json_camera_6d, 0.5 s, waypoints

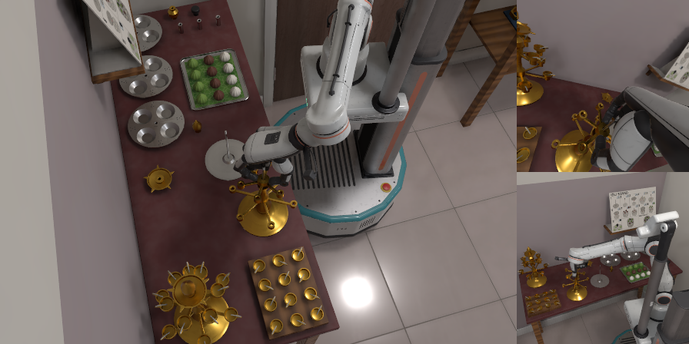R 11 24 1291, -3 56 83, -97 -21 11, 15, tips 24 40 155, 25 88 157, 9 64 89, -14 61 79, -31 59 73. Base. Camera 1358, 0 -47 -88
{"arm": {"position": [0.011, 0.024, 1.291], "rotation": [-0.234, 0.801, -0.551, -0.972, -0.209, 0.109], "gripper": 0.015, "thumb": [0.024, 0.040, 0.155], "index": [0.025, 0.088, 0.157], "middle": [0.009, 0.064, 0.089], "ring": [-0.014, 0.061, 0.079], "little": [-0.031, 0.059, 0.073]}, "base": [0.000, 0.000, 0.000]}

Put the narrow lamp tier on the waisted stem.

{"arm": {"position": [0.011, 0.031, 1.304], "rotation": [-0.234, 0.800, -0.553, -0.972, -0.210, 0.108], "gripper": 0.000, "thumb": [0.025, 0.057, 0.147], "index": [0.028, 0.074, 0.150], "middle": [0.009, 0.064, 0.089], "ring": [-0.014, 0.062, 0.079], "little": [-0.031, 0.059, 0.073]}, "base": [0.000, 0.000, 0.000]}
